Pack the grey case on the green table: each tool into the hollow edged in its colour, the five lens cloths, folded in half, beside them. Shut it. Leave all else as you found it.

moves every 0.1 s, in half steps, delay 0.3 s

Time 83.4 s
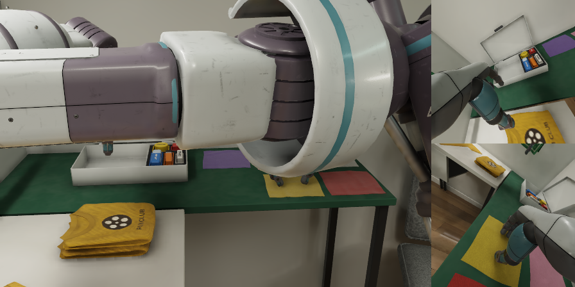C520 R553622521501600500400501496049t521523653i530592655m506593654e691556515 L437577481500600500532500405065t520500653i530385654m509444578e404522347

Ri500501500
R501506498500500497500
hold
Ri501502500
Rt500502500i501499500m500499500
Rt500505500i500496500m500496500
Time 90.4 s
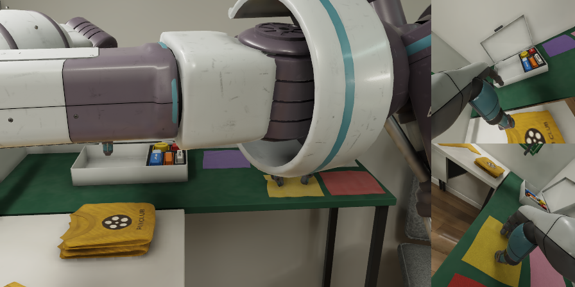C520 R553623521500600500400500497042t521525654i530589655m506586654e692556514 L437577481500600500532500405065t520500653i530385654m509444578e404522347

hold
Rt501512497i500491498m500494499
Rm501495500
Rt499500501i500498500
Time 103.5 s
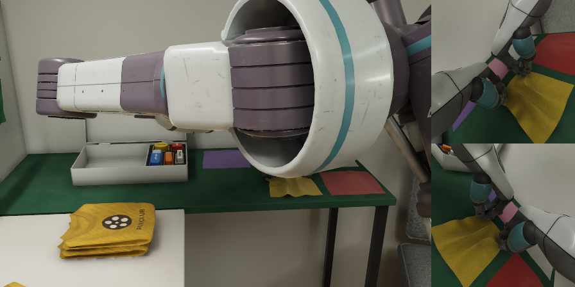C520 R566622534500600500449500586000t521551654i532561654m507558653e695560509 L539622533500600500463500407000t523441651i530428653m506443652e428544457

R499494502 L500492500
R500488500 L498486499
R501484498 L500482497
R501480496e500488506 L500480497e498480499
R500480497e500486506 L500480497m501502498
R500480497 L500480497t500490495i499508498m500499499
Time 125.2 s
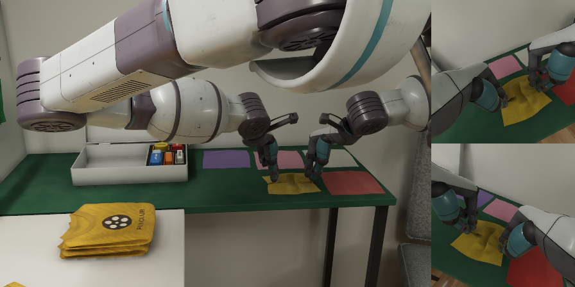C520 R566618522472596499488497599000t521545652i525567656m508554592e699543496 L539618522527596503502503400000t520452653i526435655m509446591e429541433

Rt501504500
Rt501504500 Lt501497499i500498500
Rt501504500i500499499 Lt501497499m500500501
Rt500501500i500497499 Li500497501
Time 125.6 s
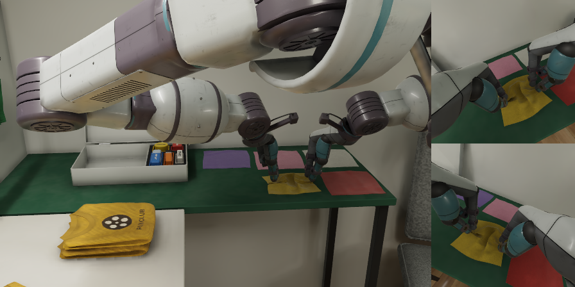C520 R566618522472596499488497599000t521547653i525566656m508554593e699543496 L539618522527596503502503400000t519452653i526437655m509446588e429541433

Rt501508497i501489496m500500497
Rt500502499i500495499m500499496 Li500498500
Ri501496499 Lt501496499i500501500m500500499
Rt500498500i500501500 Lt501500499i500497500m499500500
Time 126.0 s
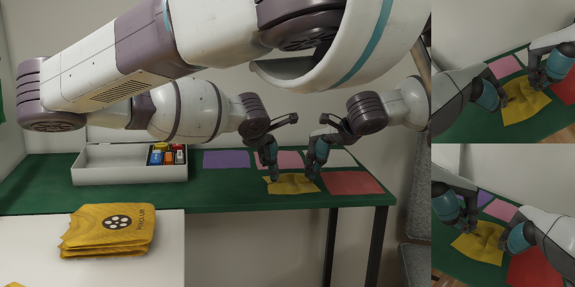C520 R566618522472596499488497599000t521549653i525565655m508554592e699543496 L539618522527596503502503400000t520452653i526435655m509446589e429541433

Rt500487501i498515502m500500501 Lt501514501i499483503m500500502
R499500502500498500500t501481501i497526502m500501504 L500500500500498500500t501527501i498473502m500500504
Rt500475500i496530501 L500502500t500529501i496474500
R500502503500498500500i497521498 L500502500500498500500t500519499i496479498
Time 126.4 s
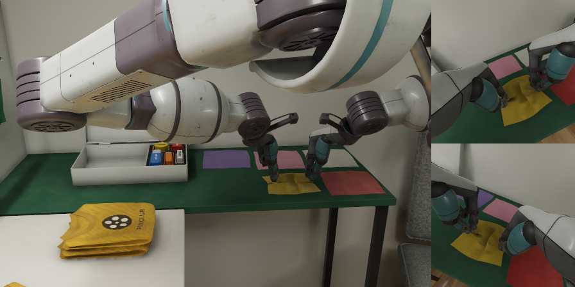C520 R566618522472596499488497599000t521544653i525564655m508553589e699543496 L539618522527596503502503400000t520454652i526431656m508446589e429541433

R500502503498498499500t500490499i498513498 L499502502500498500500t500508499i497491497
R499502504i499505498 L499502502498496499500
R499500504500498500500i500501499 Lt501500500
R499502504499496502500 L499502502i500501500
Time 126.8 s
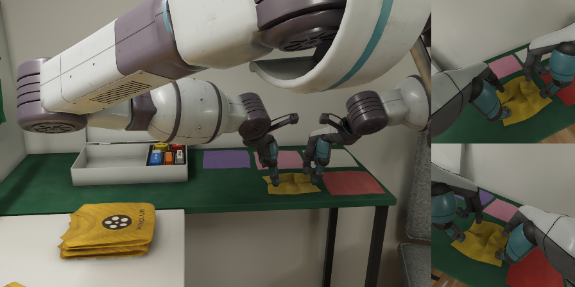C520 R566619522472596499486497599032t521522654i521593656m508554593e699543496 L539618522527596503503503400036t520481653i522403656m509446593e429542433

L499502502500498500500
R500502503500498500500 L500502500500496500500
R499502504500498500500 L500502500t500499500
R499502504498496499500 L500502500499498502500
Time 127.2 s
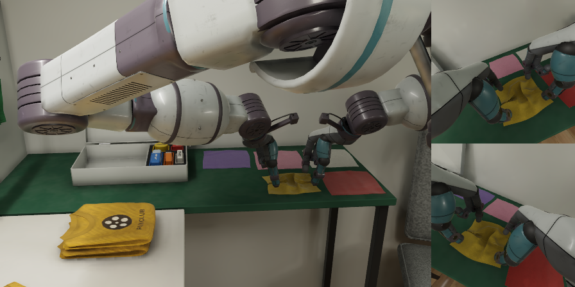C520 R566619523472596497484498599035t521520653i521596655m508554593e699542496 L539619522527596503505502400037t521481653i522403654m509446593e430542433

R499500504 L499502502499498502500
L499502502500498500500
R499502502500498500500 L499502502500498500500
R499502502 L500502500500498500500
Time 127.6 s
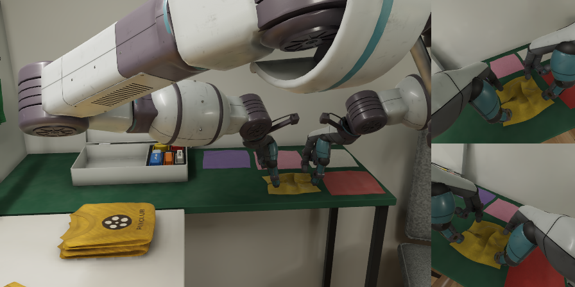C520 R566619524473596496482499598035t521520653i521596655m508554593e699542497 L539619522527596503507501400036t521481653i522403655m509446593e430543433

L500500500498498499500
L500502500
R500504500 L500504500
R500506500 L501506498
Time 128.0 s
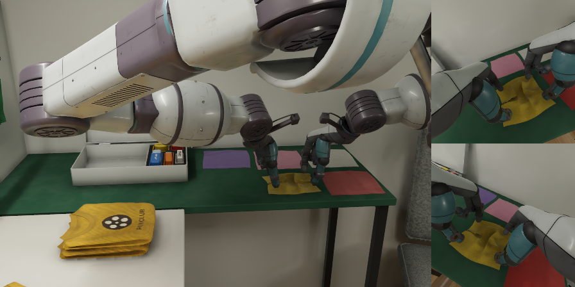C520 R566619524473596496481499598035t521520653i521596655m508554593e699542497 L539619523527596503508501400036t521481653i522404655m509446593e430544433

R500510500 L500508500
R500510500 L500510500
R500512500 L500512500
R500508500 L500510500
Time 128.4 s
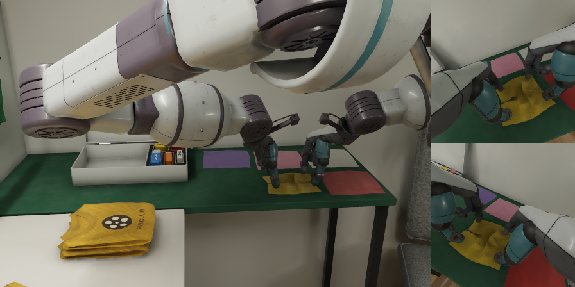C520 R566620524473596496481499598035t521520653i521596655m508554593e699542496 L539620523528596503509500400036t521481653i522404655m509446593e431544433

R500506500 L500506500
R502506501
hold
Lt500500501
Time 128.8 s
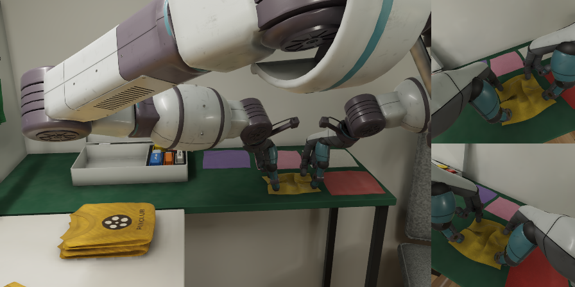C520 R566622524473596496481499598035t521520653i521596655m508554593e698543496 L539622523528596503509500400036t521481653i522404655m509446593e431545433

R499504502
hold
Lt500497500i500504500
Rt500509499i501492499m500500498 Lt500494499i500506499m500500499
Rt501517498i502483498m500499496 Lt501484498i502515498m500500496
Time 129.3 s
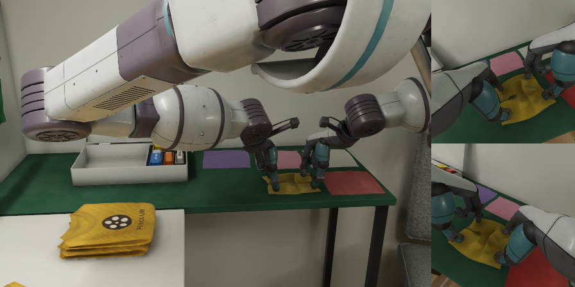C520 R566622524473596495481500598035t521520653i521596655m508554593e698543496 L539622523528596503509500400035t521480654i522404655m509446593e431545433

Rt502523496i503479496 Lt502475495i503521496
R500504503t501518497i502485497m500500496 Lt499502500i499496501m500500502
Rt500508499i501495499m500500496 Lt499511502m500500503
Rt499497502i499503502m500500496
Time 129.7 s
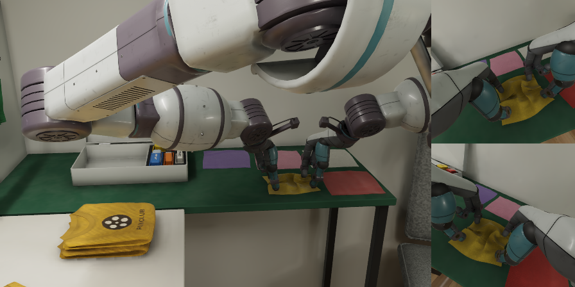C520 R566622524473596495481499598013t522533651i523581653m509554589e698543496 L539622522528596503509500400014t522466652i523418653m509446589e431545433

Rt499493503i499507503m500500496 Lt499509501i499494500m500500501
Lt499503500i500502500
Rt499494501i499504501m500500499
Rt499492501i499505501m500500503
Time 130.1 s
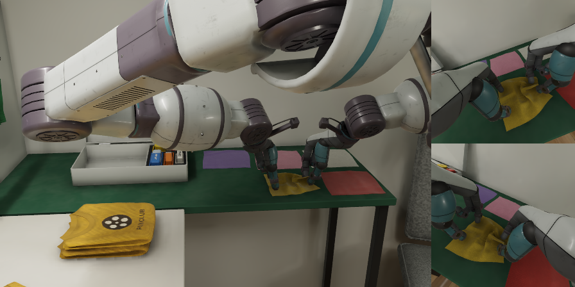C520 R566623524473596496481499598006t522540651i524579653m509554584e698543496 L539622523528596503509500400028t522475653i522407655m509446592e431545433

Rt499489501i499508500m500500506 Lt500501501
Rt499489501i499508500m500500505 Lt500497500i500503500
Rt499489501i499506500 Lt500493499i501507499m500500497
Rt499490501m500500503 Lt500499500i500501500m499500500
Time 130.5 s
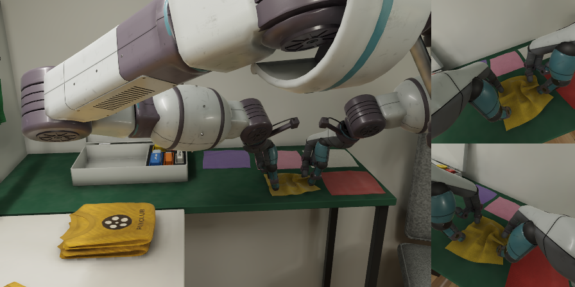C520 R566622525473596496481499598014t522535652i523585654m509554586e698543496 L539622523528596503509500400027t521475653i522409655m509446593e431545433

Rt499490502i500500501 Li500498500m500500501
Rt499491501m500500503
Rt499491501i500499500m500501502
Rt499492501m500501502
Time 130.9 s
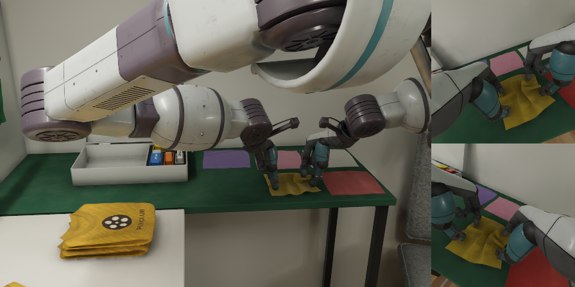C520 R566622525473596496481499598023t522528653i522591655m509554590e698543496 L539622522528596503509500400024t522473653i522412655m508446592e431545433

Rt499492501 Lt500501500
Rt499501501i500495500 Lt500497500i500503500
Rt499504500 Lt499495500i500505500
Ri501495500
Rt500505500i501495500 Lt500495500i501505500
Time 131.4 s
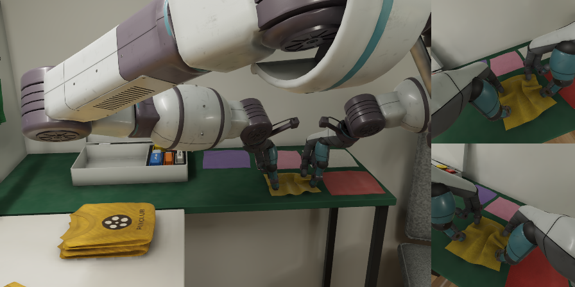C520 R566622525473596496481499598024t522526653i522588655m509554593e698543496 L539622523528596503509500400024t522473653i522411655m509446593e431545433

Ri501495500 Lt500495500i501505500
Rt499505500i500495500 Lt500494500
Rt499506500i500495500 Lt500494499i500504500
Rt499507499i500495500 Lt500493499i500504500
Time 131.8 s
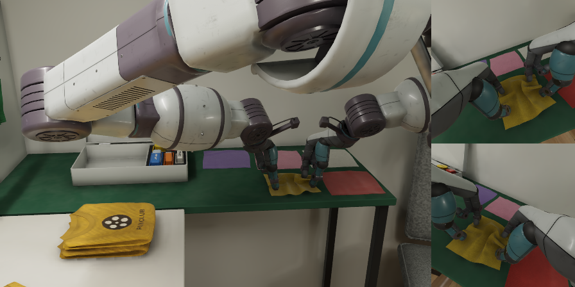C520 R566622524473596495481499598019t522529654i523582655m509555593e698543496 L539622522528596502509500400018t521470654i523418655m509446593e431545433

Rt500508499i501495500 L500504503t500494499i500504500
Rt500508499i501495500 Li500504500
Ri501495500 Lt500495500i501504500
Rt500507499i501495500 Li501505500
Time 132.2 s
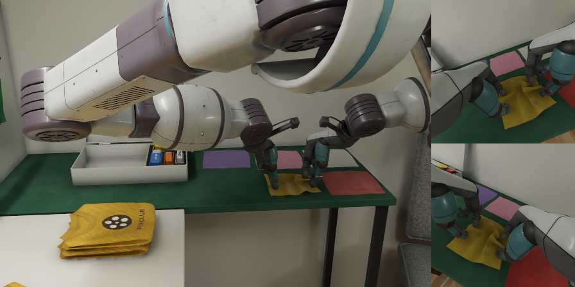C520 R566622524473596495481500598013t522531654i524576655m509555593e698543496 L539622522528596503509500400012t522466653i523422655m509446593e431545433

Rt499507499i500495500 Lt499494500i500505500
Rt499508499i500495500 Lt499493499i500504500
Ri500495500 Lt499492499i500505500
Rt500507500i501494500 Lt500493499i501505500
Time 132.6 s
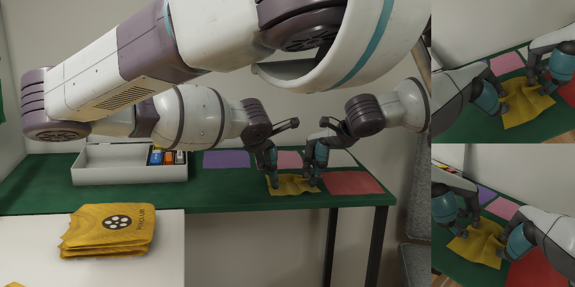C520 R566622524473596495481499598008t522534654i525571655m509555593e698543496 L539622522528596503509500400008t522465654i524427655m509446593e431545433

Rt500507500i501494499 Lt500493499i501505500
Rt500508499i501494498 Lt500494500i501505500
Rt500510499 Lt500494500i501505500
Rt499510499i500499500 Lt500494500i501505499
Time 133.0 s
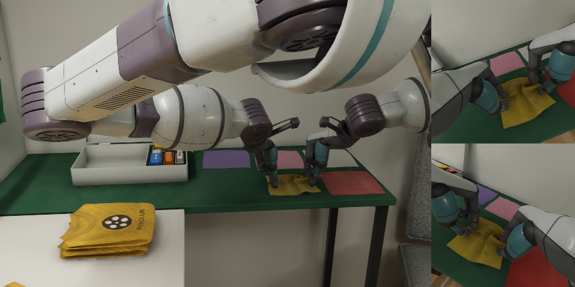C520 R566622524473596495481500598002t522537655i525563655m509555593e699543496 L539622522528596503509500400000t522458653i525433655m509446593e431545433

Lt499492499i500504499
Rt500510498 Lt500492499
Rt500512498 Lt500491499
Lt499491499
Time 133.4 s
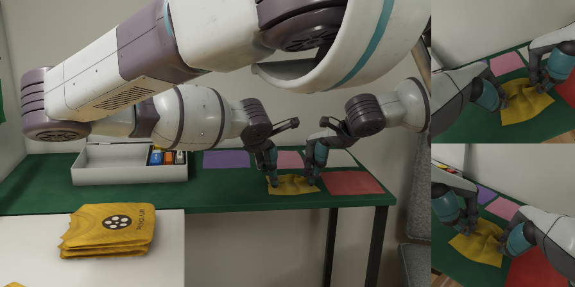C520 R566622524473596495481500598000t522541655i525562654m509555593e698543496 L539622522528596503509500400000t522456654i526438654m509446593e431545433

Rt500507498i500501500 Lt500493498
Rt500511497i501496499m500500499 Lt500490497i501506498m500500498
Rt500514496i501492498m500499496 Lt501487496i502510497m500501496
Rt500515496i501491497 Lt501487496
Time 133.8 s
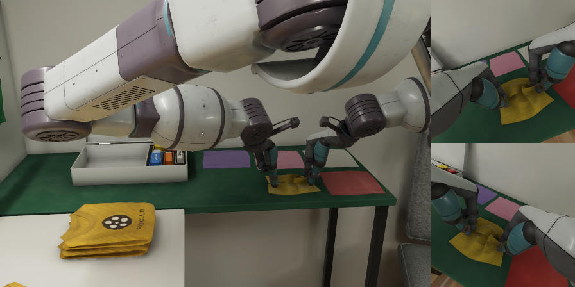C520 R566622524473596495481499598000t522543655i525563655m509555593e698543496 L539622522528596503509500400000t522453655i525436655m509446593e431545433

Rm500500496 Lm500500496
Rt501516496i502491497m500500496 Li501509497m500500496
Rm500500496 Lt501486496m500500496
Rm500500496 Lm500500496
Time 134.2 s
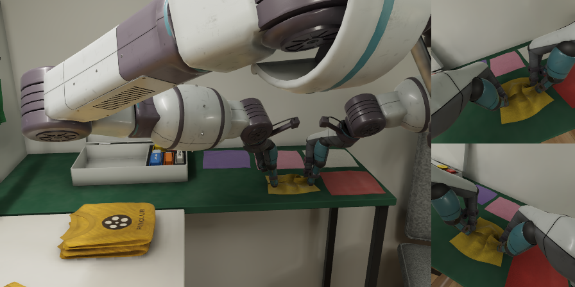C520 R566622524473596495481499598000t522543655i525562654m509554588e698543496 L539622522528596503509500400000t522453655i526438654m509446588e431545433

Rt500517496m500500496 Lm500500496
Rm500500496 Lm500500496
Rt500517495m500500496 Lm500500496
Ri501490496m500501497 Lm500499497
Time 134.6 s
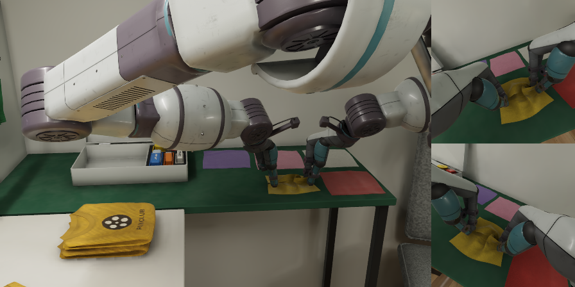C520 R566622524473596495481499598000t522543655i526563655m509554584e699543496 L539622522528596503509500400000t521453655i525438654m509446583e431545433

Rm500501498
Rm500501498 L499502504m500498499
Rm500501499 L497496503
L499490502e497490503
L502486501t501488496i501508497e498488506
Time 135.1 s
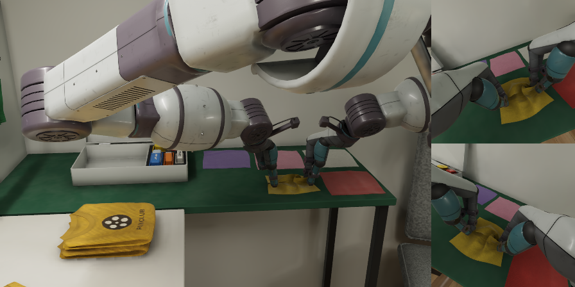C520 R566622524473596495481499598000t522543655i526562654m509555579e698543496 L539622522528596503509500400000t521452655i525438654m509445579e431545433

L502490501t501489497
Lt501488496
Lt501487496i501509497
Lt501486496
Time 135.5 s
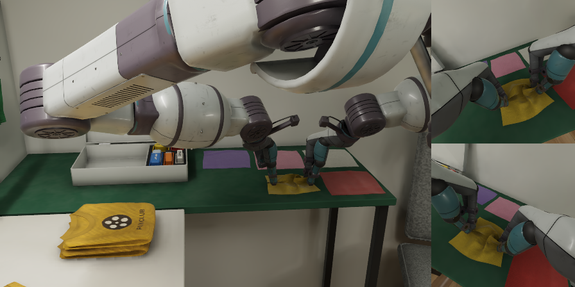C520 R566622524473596495481499598000t522543655i526562654m509556579e699543496 L539620523528596503509501400000t521452654i525438654m509444579e430544433

Lt501495499i500497501m500501505
Lt501499499i499494501
Lt500513500i498487502m500501508
Lt501521500i496469501m500501509
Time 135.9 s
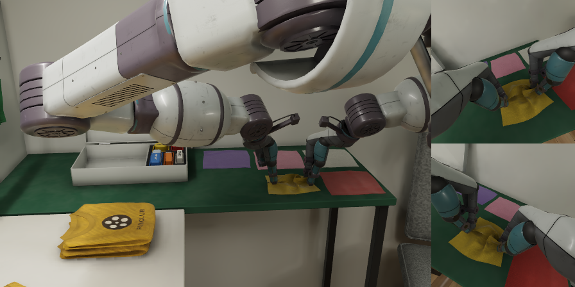C520 R566622524473596495481499598000t522543655i526562654m509556579e699543496 L539620523528596503509501400000t521452654i525437655m509444580e430544433

Lt500530499i496465500m500500509
hold
Lt500513499
Li500496499
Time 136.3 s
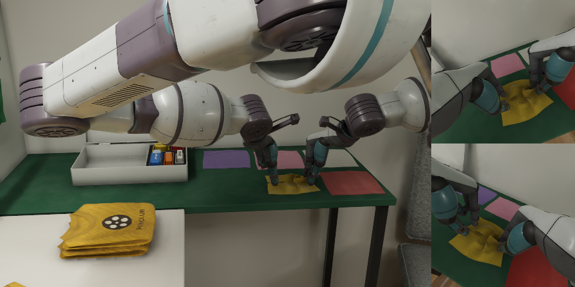C520 R566622524473596495481499598000t522543655i526562654m509556579e699543496 L539619523528596503509501400030t521477654i522407656m509446592e430544433

hold
hold
hold
hold
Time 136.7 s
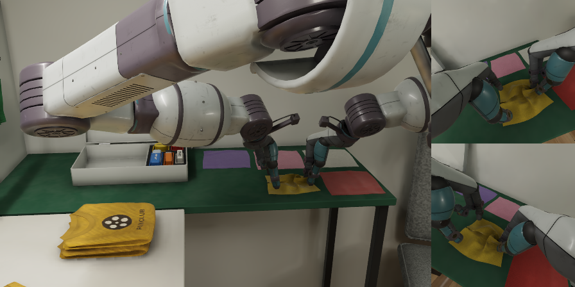C520 R566622524473596495481499598000t522543655i526562654m509556579e699543496 L539620523528596503509501400042t521485653i521400655m509445593e430544433

hold
hold
L500500503
hold
hold
hold
L499502502
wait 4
L500502503
hold
hold
hold
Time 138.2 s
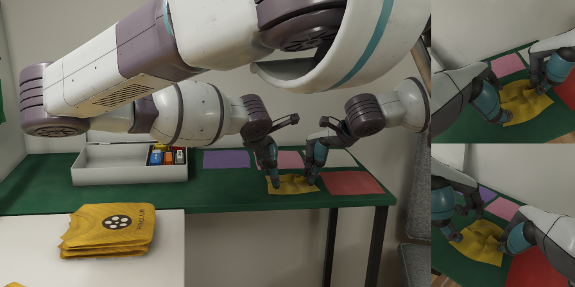C520 R566622524473596495481499598000t522543655i526562654m509556579e699543496 L539620523528596503509501400042t521485653i521400655m509445593e430544433

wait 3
L502504501
L502506501
L499508502
L499510502
L499510502
L502510501
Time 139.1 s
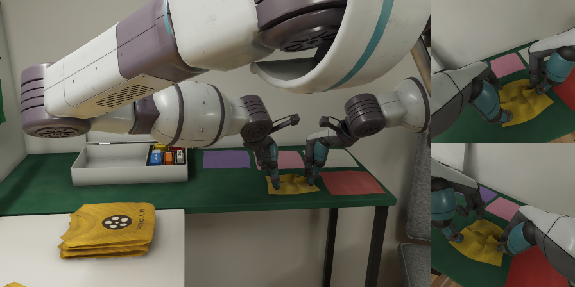C520 R566622524473596495481499598000t522543655i526562654m509556579e699543496 L539620523528596503509501400042t521485653i521400655m509445593e431544434

hold
L500506500
L499504502
hold
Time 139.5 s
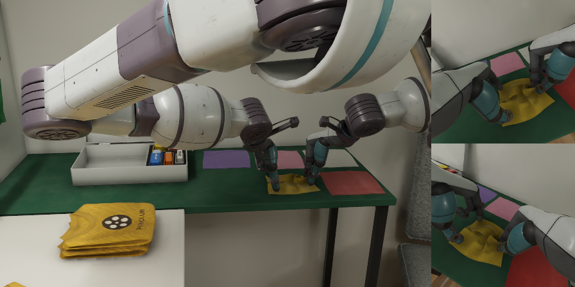C520 R566622524473596495481499598000t522543655i526562654m509556579e699543496 L539622523528596503509501400042t521485653i521400655m509445593e431545433

hold
Lt500497500i500502500
Lt500494500i500505500
Li500505500
Li500505500
Lt500495500i501505500
Li501505500
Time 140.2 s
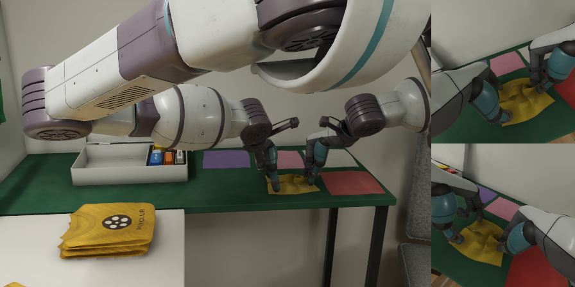C520 R566622524473596496481499598000t522543655i526562654m509556579e698543496 L539622523528596502509500400040t521484653i521403655m509445593e431545433

Li501505500
Lt500495500i500505500
Lt500494500i500505500
Li500505500
